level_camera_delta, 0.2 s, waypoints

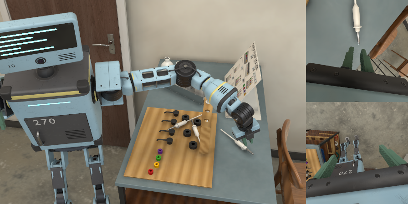R -615 739 866, 0 100 0, -99 0 -10, 110. L 397 1063 1094, 27 95 17, 93 -30 21, 18. Base. Camera 1172, -2 60 80, 100 4 0

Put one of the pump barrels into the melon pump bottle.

R500500500 L506511499505484498500 B500500500
